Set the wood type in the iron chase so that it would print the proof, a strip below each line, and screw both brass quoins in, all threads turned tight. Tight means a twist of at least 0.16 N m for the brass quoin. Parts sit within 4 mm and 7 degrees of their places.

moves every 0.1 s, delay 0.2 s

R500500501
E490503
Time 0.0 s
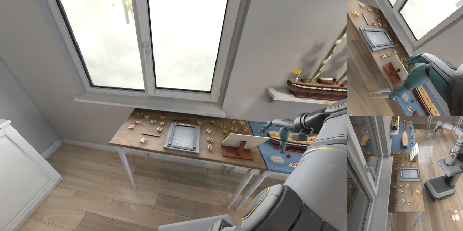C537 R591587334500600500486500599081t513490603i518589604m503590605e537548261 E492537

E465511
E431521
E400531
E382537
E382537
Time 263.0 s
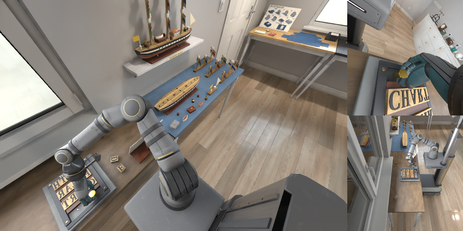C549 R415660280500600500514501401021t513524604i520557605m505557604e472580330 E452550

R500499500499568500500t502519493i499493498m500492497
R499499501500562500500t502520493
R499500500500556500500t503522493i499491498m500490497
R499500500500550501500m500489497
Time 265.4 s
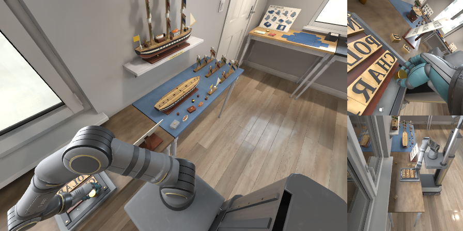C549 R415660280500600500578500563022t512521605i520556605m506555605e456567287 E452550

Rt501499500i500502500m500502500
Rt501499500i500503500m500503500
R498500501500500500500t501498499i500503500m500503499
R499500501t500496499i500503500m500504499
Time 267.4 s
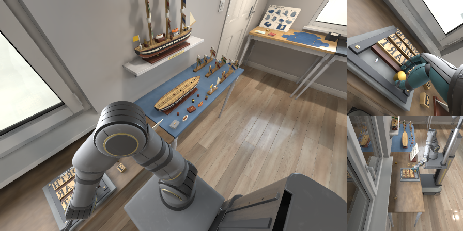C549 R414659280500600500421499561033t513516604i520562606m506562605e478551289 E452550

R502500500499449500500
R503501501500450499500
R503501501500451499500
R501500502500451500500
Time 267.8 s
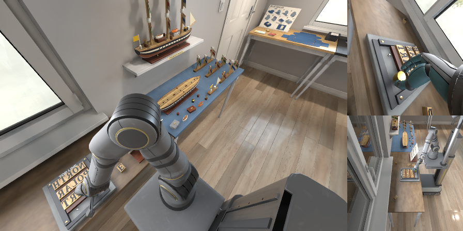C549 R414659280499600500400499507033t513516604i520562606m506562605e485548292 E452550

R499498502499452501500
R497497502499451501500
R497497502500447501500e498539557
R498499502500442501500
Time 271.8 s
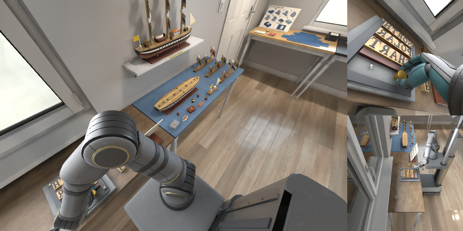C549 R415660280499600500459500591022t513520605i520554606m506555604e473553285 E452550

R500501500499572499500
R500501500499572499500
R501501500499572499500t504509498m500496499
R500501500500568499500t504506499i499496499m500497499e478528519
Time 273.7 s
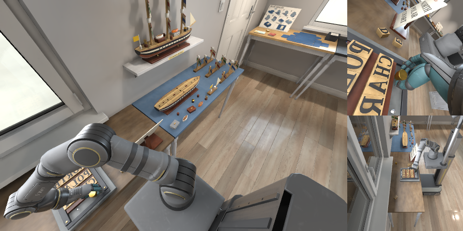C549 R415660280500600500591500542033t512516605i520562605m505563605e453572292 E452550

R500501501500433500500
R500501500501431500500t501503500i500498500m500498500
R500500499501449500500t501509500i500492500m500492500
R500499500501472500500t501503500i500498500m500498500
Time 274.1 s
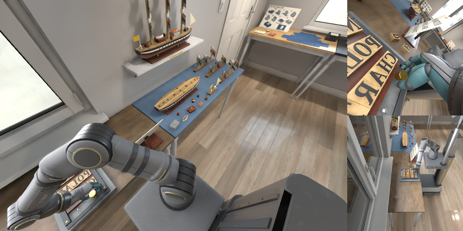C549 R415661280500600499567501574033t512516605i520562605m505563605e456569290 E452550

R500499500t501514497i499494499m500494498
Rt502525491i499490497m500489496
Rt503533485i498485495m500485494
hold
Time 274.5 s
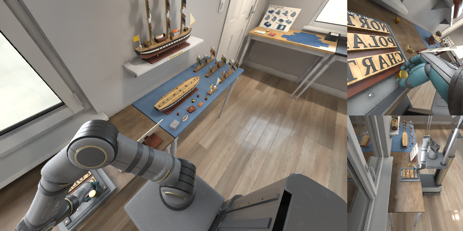C549 R414661280500600500528500596024t513522604i520557605m505558605e459564289 E452550

Rt503532485i498484495m499483493
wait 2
Ri498485495
hold
R501499502499502500500t503530486i498487495m500485494
R501500502499510500500t503529487m500486494
R501500502500519500500t503528488i498488496
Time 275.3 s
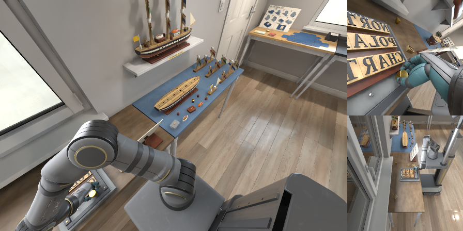C549 R414661280500600501528499596019t513524604i520554605m505557605e459564288 E452550

R501500502500526500500
R501499502500529500500i498489496
R502499502500530500500
R502499501500531500500
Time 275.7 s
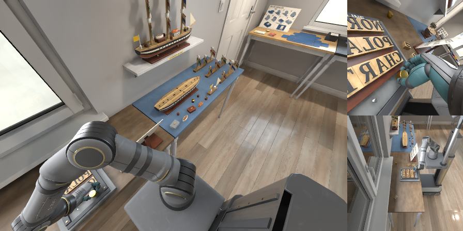C549 R414661280500600500546500589019t511524604i520554605m505557605e458566289 E452550

R502500501500531499500t507527489i498491497
R503499501500531499500
R503499501500531499500t510527489
R503499500500530500500
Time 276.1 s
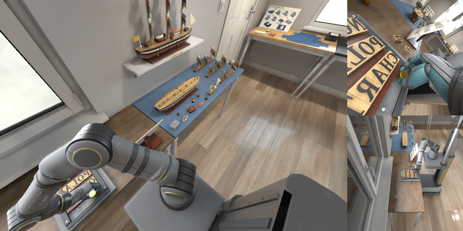C549 R414661280500600500570500572019t508524604i520553604m506558605e455569290 E452550

R503499500500522500500
Rt512527489
hold
Rt513527489
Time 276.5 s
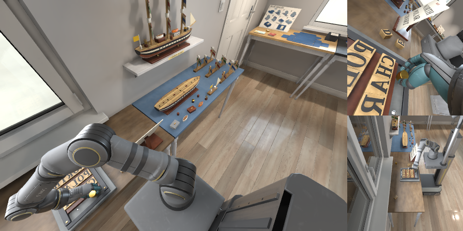C549 R414661280500600501589500545019t507524604i521553604m506558605e453572292 E452550

hold
Rt514527488
R502499499t508514496i498495499m499492498
R502498499t499500500i500499500m500499500
R502498498t499499500i500501500m500501500
R502498499t499499500i500501500m500502500
R502498499499501500500t500499500i500502500m500502500
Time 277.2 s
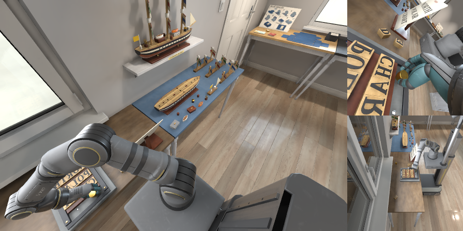C549 R415661280500600501590500543021t508522604i521554605m506558605e453572292 E452550

Rt500498500i500502500m500503500
R500499500499492500500t502494500i499506500m500504500
R499500501500475500500t504494500i499506500m500502500
R499501501500459500500t504497500i499504500e507488489
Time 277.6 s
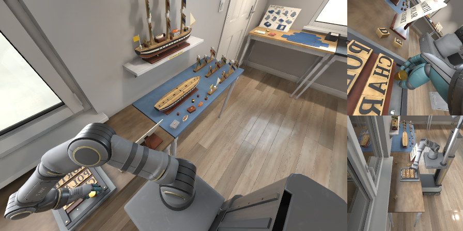C549 R415660280500600500590500543026t507520604i521557605m506561605e453572292 E452550

R500501501500449500500t503500500
R500501501500456500500t502507500i500494500m500495500
R500500500500472500500t501511500i500490500m500489500
R500499501500487500500t501508499i499497500m500496499
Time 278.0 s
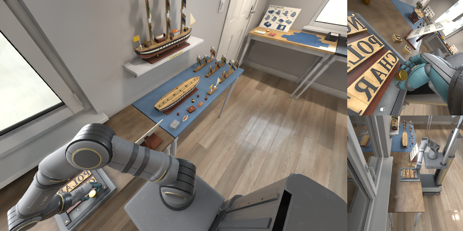C549 R415661280500600500564500577033t512516604i520562605m506562605e455569290 E452550

R500499501t500499500i500499500m499500500
Rt501511497i499495498m499493497
Rt502524491i498487496m499486495
Rt503529488i498485495m500484494
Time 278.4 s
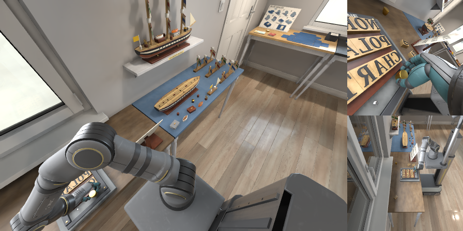C549 R414661280500600500549500587023t513522604i520556605m505558605e457567289 E452550

Rt502523492i499489497m500488496
Rm500488495
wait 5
R501499501500505500500
R501499501500513500500
R501499501500521500500
R501499501500525500500
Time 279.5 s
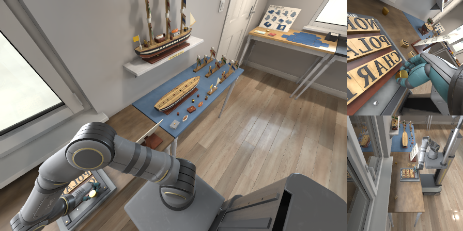C549 R414661280500600500550500587020t513523604i521554605m506557605e457567289 E452550

R501499501500527500500
R501499501500527500500t505525491m499486495
R502500501500527500500t507527489i497489496m498485494
R502499500500527500500t510529488i497489496m498483493
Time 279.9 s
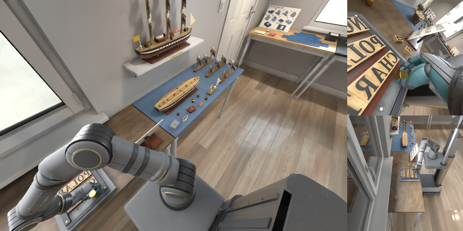C549 R415661280500600500570500571019t509523604i521553605m506557605e455569290 E452550

R502499500500523500500
R502499499499515500500t514527489i497491497m499484493
Rt515526490i497492497
Rt515525491i498493498m499485494
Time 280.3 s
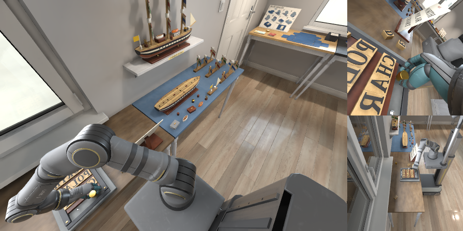C549 R414661281500600501588500548018t504524603i521551604m505557605e453572291 E452550

Rt515524491
R503499498500501500500i498494498
Rt514523491
Rt509521492m500486494
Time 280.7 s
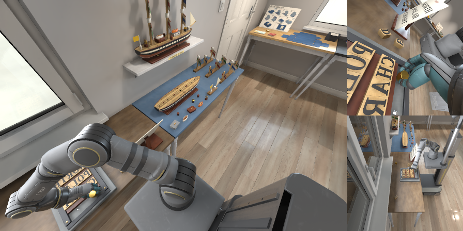C549 R414661281500600500590500543018t507524604i521551604m505558605e453572292 E452550

Rt501515495m500487496
Rt494498501i500499500m500497499
Rt493487504i501502501m500503501
Rt493487504i501503501m500504501
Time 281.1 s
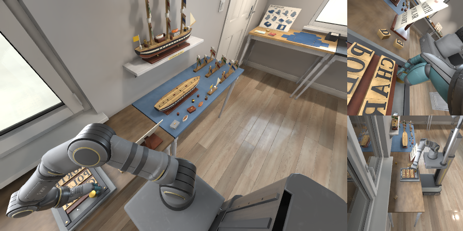C549 R415661281500600501591499542002t523537599i519548604m505555605e453572292 E452550

Rt493487503i501504500m500504500
R501499496t493490502i500504500m500504500
R501497498t493491501i500508500m500506500
R501490499t494492501i500509501m500503500
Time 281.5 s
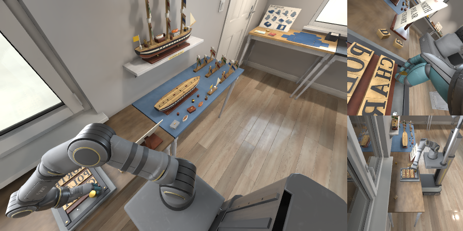C549 R415661281500600500591500542017t521526603i521552605m505559606e453572292 E452550

R500482501t494495500i499507500m500500499
R499481507500499500500t498496500i499505500m500501499
R497485515500497500500
R492491531500495500500
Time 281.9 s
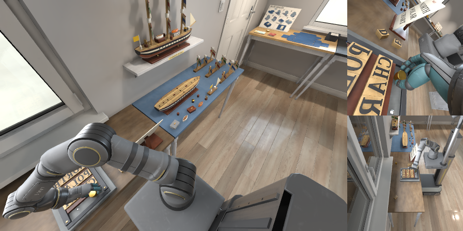C549 R415658280500600500591500542033t513517604i521561605m505563605e454571292 E452550

R488496546500493500500
R484499561500491500500
R482500571500490500500
R481499576500489500500
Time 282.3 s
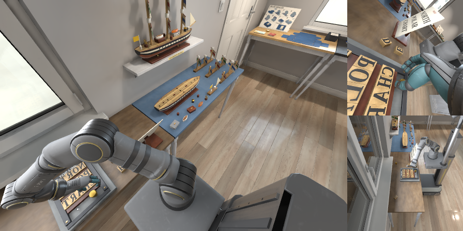C549 R412654288500600500589500546037t512515604i520564605m505564605e455570294 E452550

R480499579500488500500
R480499579500488501500
R480500579500488501500
R480501579500488501500
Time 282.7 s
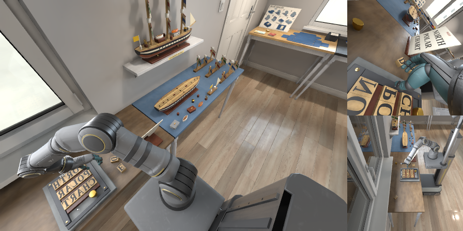C549 R406655312501600500583500556037t512515604i520564605m505564605e455573301 E452550

R480504578501488500500
R481507573501489500500
R483509565501490500500
R488509549501493501500
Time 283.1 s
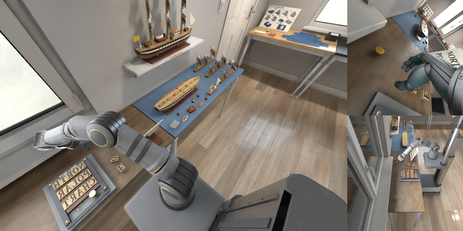C549 R399655337500600499574500567037t512515604i520564605m505564605e454580309 E452550

R492507534501495501500
R495504518
hold
R499500503
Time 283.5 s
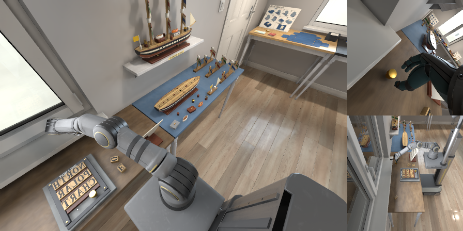C549 R395658355501600500568500574037t512515604i520564605m505564605e451590313 E452550

hold
hold
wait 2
R498506499
R496514499
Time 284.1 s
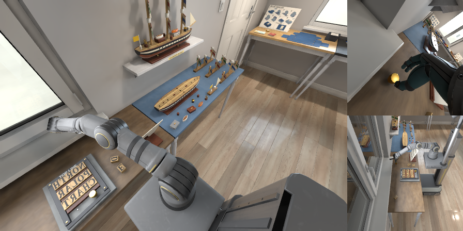C549 R394658358500600500567500574037t512515604i520564605m505564605e451592313 E452550

R496521499
R498523500
R499517500
Rt500503500i500498500m501498500
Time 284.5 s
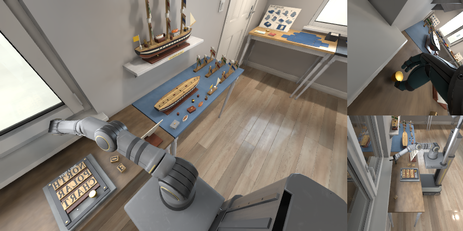C549 R393663357500600500567500574037t512515604i520564605m505564605e450596313 E452550

Rt500505500i500492500m501493500
Ri500491500m500490500
R501499501t500504500i500496500m500496500
Rt500504500i500501500m500496500
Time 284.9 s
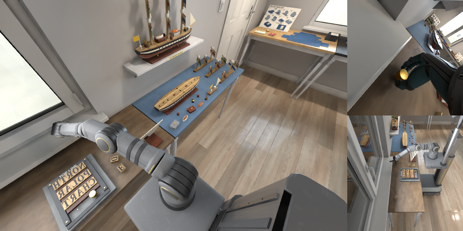C549 R393666357500600500567500574029t513518604i520559605m506560605e449599313 E452550

Rt500499500i500501500m500499500
Rt501506499i500496499m500497499
Rt501514497i499492499m499494498
Rt501513497
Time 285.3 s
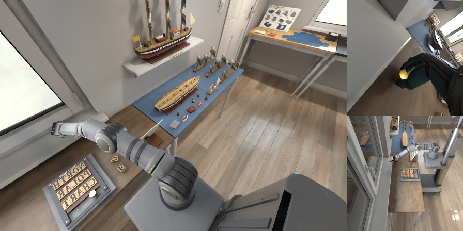C549 R393666357500600500567500574025t513519604i520558605m506556605e449598313 E452550

Rt501513497i499493499m500493498
Ri499492498m500492498
hold
R500498500i499493498
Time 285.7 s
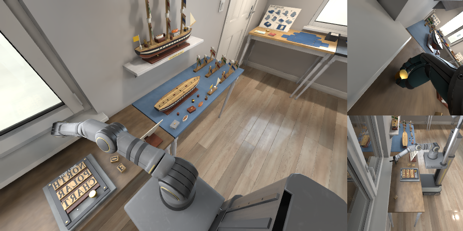C549 R393666357500600500567500574021t513521604i520555605m505555605e449598313 E452550

R500491500
R501481499499499500500
R502470493499498501500t500512497i499494499m500494498
R503464484500495501500e509460494
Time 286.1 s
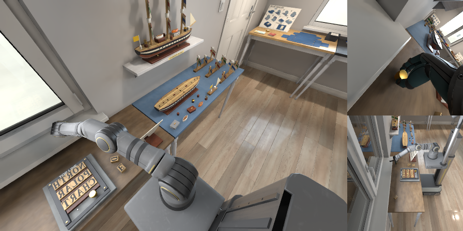C549 R393665357500600500567500574021t513521604i520555605m505555605e449598313 E452550

R504466466500490500500t501513496i499494498m500493497
R507473448500485500500t501514496i499493498
R509484430500481499500
R511492418500478500500i499493498
